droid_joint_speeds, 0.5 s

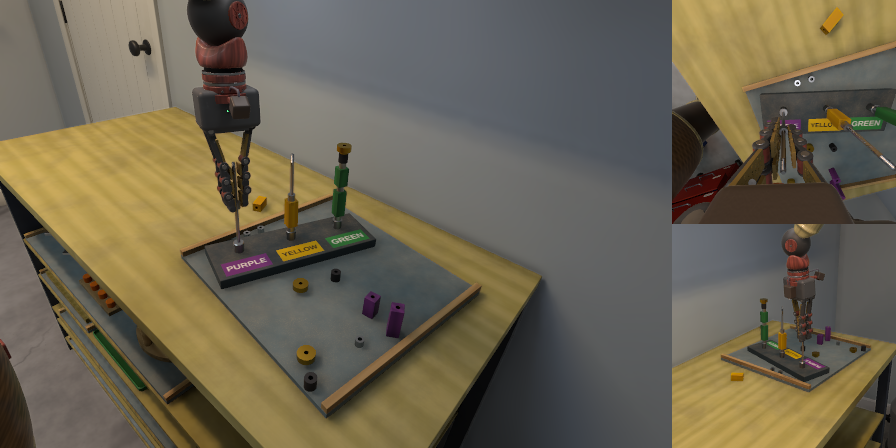R joints 9 15 37 92 -9 39 -62, 551 -110 146, -6 -10 -99, 87 -50 0, 11. Torso joints 323. Base. Camera 107 -547 496, 74 40 -54, 51 -85 8

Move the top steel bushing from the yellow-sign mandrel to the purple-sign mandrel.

[-0.11, 0.25, 0.08, -0.16, -0.33, 0.00, 0.39, 0.93, 0.000, 0.000, 0.000, 0.000]
